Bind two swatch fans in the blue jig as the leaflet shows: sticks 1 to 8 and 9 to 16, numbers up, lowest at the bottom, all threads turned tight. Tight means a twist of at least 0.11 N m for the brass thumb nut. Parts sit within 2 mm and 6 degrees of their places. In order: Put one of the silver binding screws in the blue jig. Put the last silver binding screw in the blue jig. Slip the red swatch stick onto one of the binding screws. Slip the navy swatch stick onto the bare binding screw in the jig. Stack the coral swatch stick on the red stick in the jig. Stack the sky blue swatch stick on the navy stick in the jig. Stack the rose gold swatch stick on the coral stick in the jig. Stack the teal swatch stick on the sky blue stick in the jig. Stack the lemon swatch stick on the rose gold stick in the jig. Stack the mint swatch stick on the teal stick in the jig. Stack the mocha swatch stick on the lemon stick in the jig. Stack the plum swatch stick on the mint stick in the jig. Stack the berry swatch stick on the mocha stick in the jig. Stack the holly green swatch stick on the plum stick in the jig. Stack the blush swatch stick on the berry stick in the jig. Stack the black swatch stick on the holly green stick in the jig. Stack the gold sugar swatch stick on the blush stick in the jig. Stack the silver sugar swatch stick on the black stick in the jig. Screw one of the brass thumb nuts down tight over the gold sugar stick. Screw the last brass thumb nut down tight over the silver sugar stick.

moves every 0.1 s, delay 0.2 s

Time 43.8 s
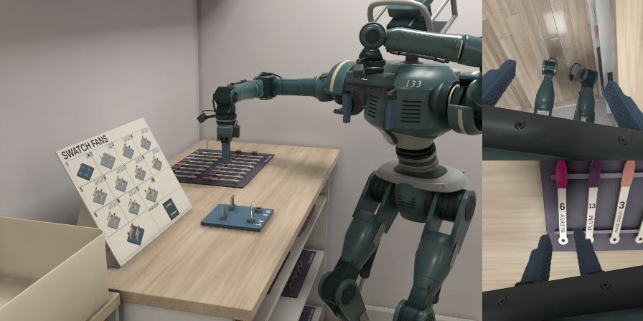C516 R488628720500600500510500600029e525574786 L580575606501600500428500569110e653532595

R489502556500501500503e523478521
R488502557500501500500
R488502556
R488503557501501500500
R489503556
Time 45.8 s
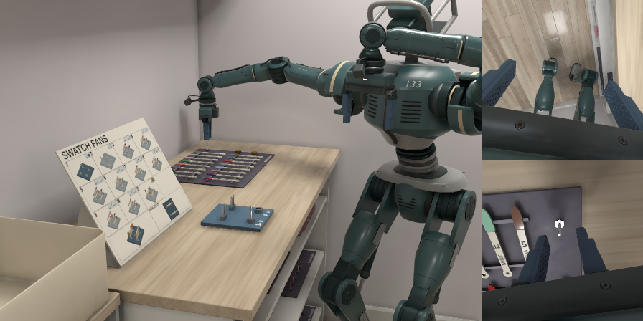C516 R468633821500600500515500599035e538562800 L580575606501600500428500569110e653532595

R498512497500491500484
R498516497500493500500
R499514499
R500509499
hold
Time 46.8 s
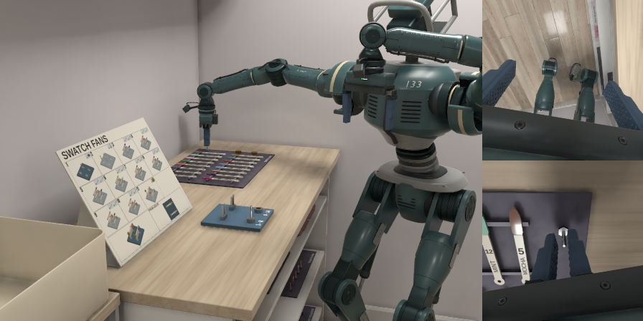C516 R467639820500600500506500600010e536565799 L580575606501600500428500569110e653532595

hold
hold
R501488497
R502477492
R507477475
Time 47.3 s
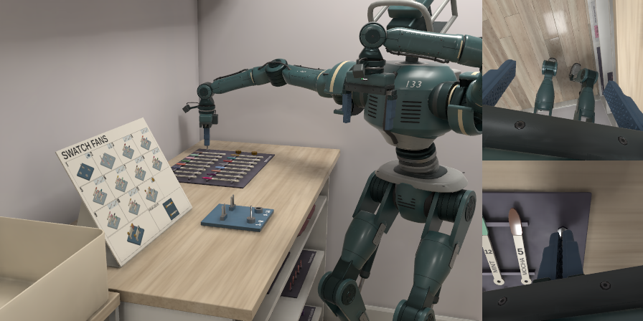C516 R467639820500600500506500600004e536565798 L580575606501600500428500569110e653532595

R511487456
R514493446
R515495444
R515495444
R515495444
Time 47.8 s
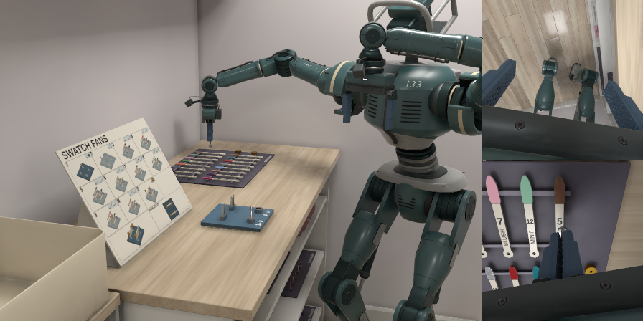C516 R471631805500600501506499600004e544556803 L580575606501600500428501569110e653532596

R515495444
R515496444498500499500e497503499
R515497444e494507498
R515497443499499500500
R514496444
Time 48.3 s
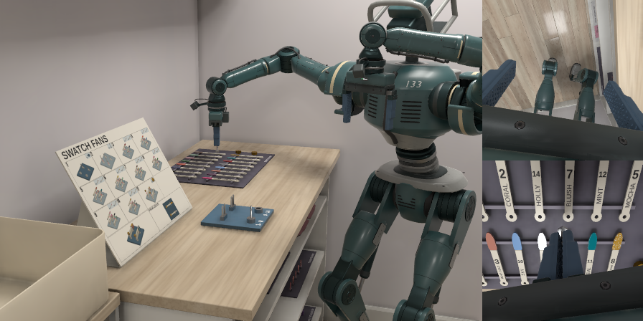C516 R480628773500600500506500600004e546553804 L580575606501600500428501569110e653532596

R515497443
R515498444
R515498445
R515498444
R515499444
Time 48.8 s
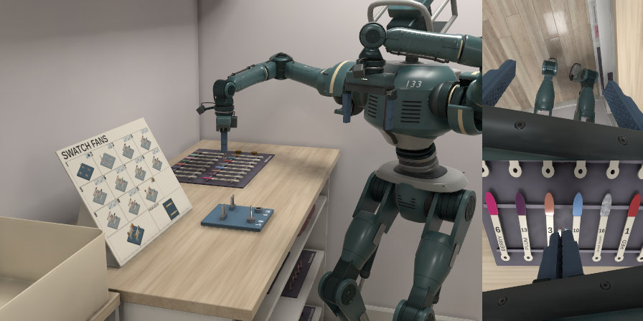C516 R487626744500600501505499600004e538559799 L580575606501600500428501569110e653532595

R515500443
R515500444499500500500
R515500444
R515500444
R515499445e479525452
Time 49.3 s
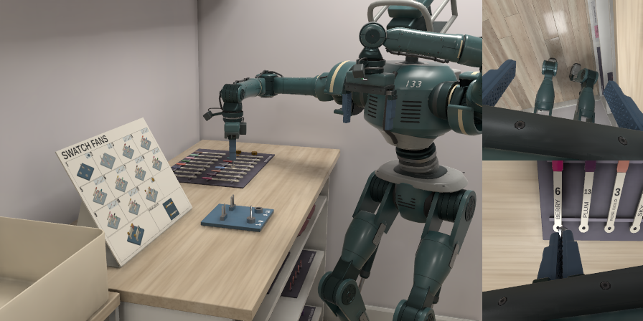C516 R495626714500600500505500600004e525574786 L580575606501600500428501569110e653532595

R515500444e482520449
R515500444
R515500444
R515500445
R515500444499499500500e494499447
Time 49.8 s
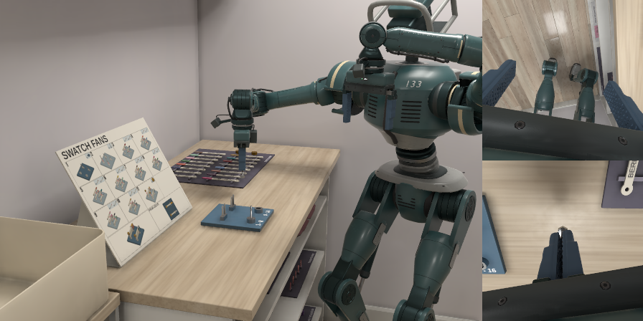C516 R503625685500600500505500600004e514587760 L580575606501600500428501569110e653532595

R515501445e498497448
R514502445e502498447
R515508447
R513511452
R510512462
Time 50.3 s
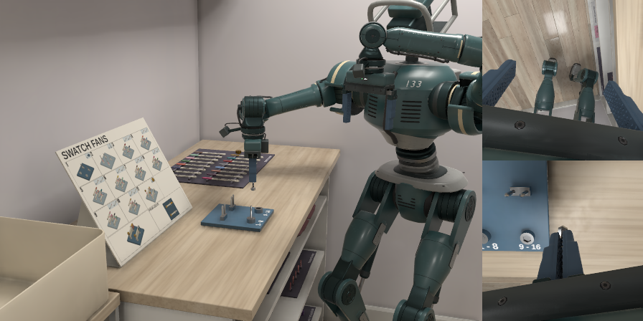C516 R511626656500600500505500600004e513589732 L580575606501600500428501569110e653532595

R506510474
R503506487
hold
hold
hold
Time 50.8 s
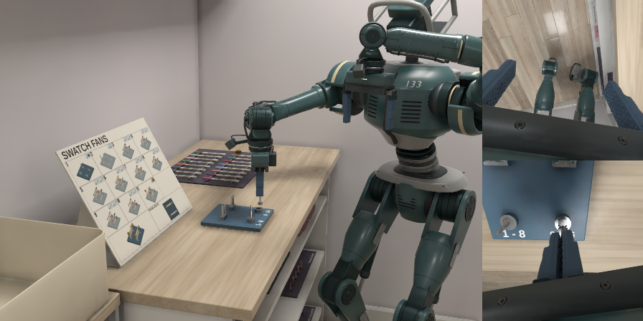C516 R515630642500600500505500600004e517591716 L580575606501600500428501569110e653532596

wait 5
R500501500
R499504500
R498506500
R498506500
R499505500
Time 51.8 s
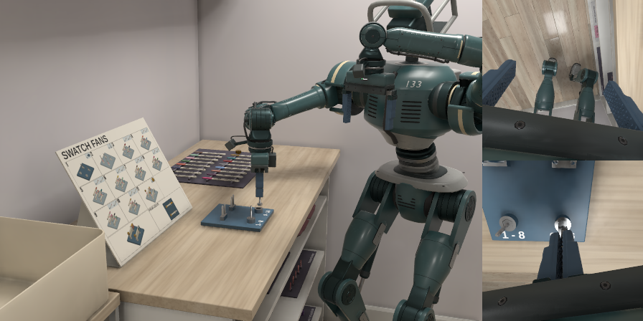C516 R514631642500600500505500600004e517591716 L580575606501600500428500569110e653532595

R499505501
R498504501
R498503501
R499503500
R500504500
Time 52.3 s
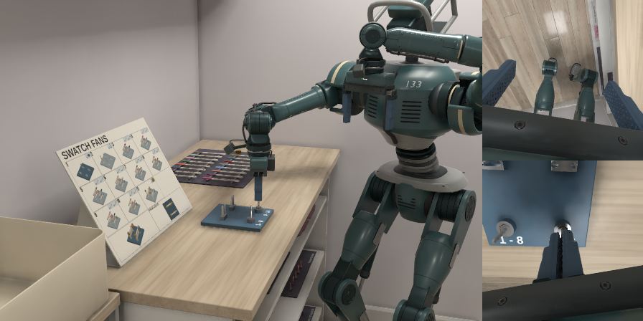C516 R513634642500600500505500600004e517592716 L580575606501600500428500569110e653532595

R500504500
R500505500
R500507500
R500500500
hold
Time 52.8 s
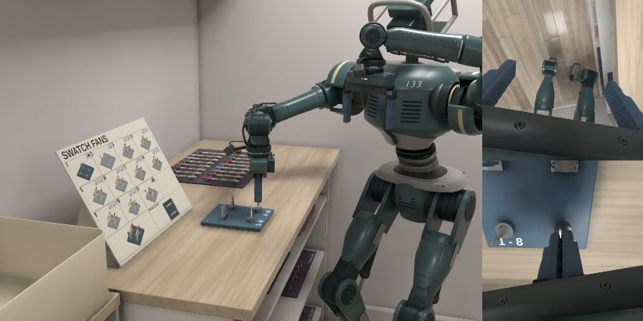C516 R513635642500600499505501600004e517593716 L580575606500600500428500569110e653532595

hold
hold
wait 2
R500500500500500500519
hold
hold
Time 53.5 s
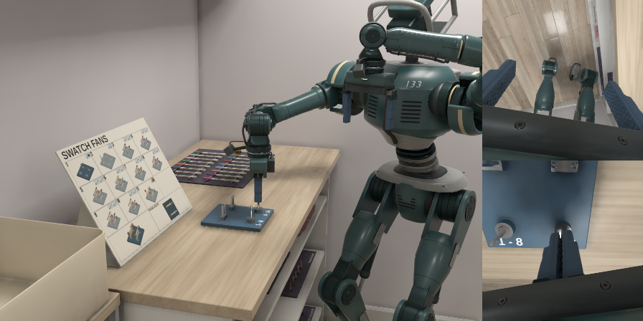C516 R513635642500600500505500600004e517593716 L580575606501600500428500569110e653532595

hold
R500498500
R499488500
R499476502500501500500
R499471515
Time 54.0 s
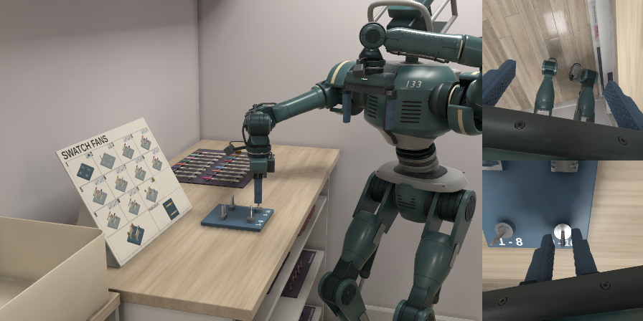C516 R514635642500600500505500600023e517593716 L580575606501600500428500569110e653532595

R498476531501502500500e488484528
R496489545501503500500e487488543
R496500553500503499500e490495553
R497507557500503499500
R496507557500503499503
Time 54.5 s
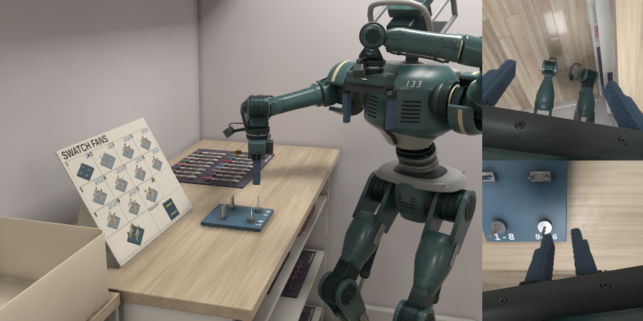C516 R512624653499600500508500600023e513587726 L580575606501600500428500569110e653532595

R496507556501503499500
R496507557501503500500
R496507557500503500500
R496506557500503500500
R496506556501503499500
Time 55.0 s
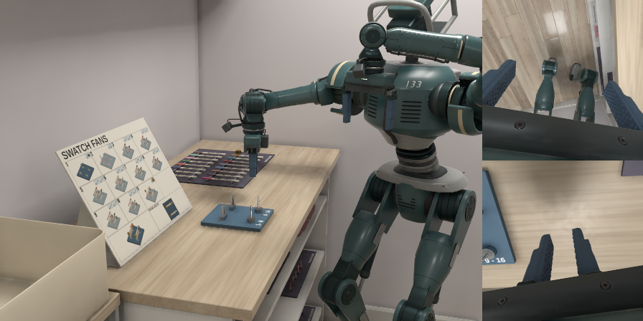C516 R510627683500600500513500599026e513586757 L580575606501600500428500569110e653532595

R495506556501503499500
R495507557500503500500
R496506557500503500503
R496506557501503500500
R495506556501503500500
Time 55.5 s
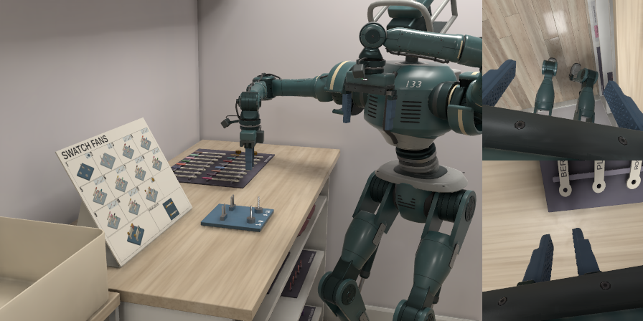C516 R508631712500600500518500598026e524574786 L580575606501600500428500569110e653532595

R495506557500503500500e538468530
R496506556500504500500
R496506556500504500500
R495507557501503500500
R495506555501503500500
